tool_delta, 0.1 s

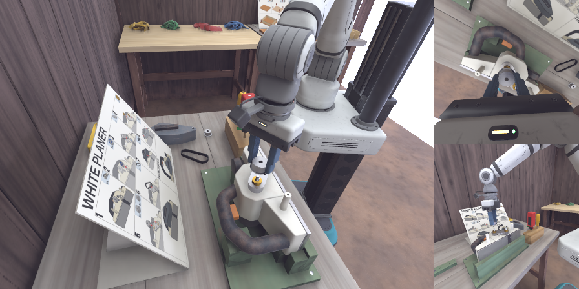R 107 333 358, 0 100 -1, -72 1 69, 33. Base. Camera 537, 3 63 78, 100 -4 0

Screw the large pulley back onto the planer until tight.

R499501504500500500467 B500500500
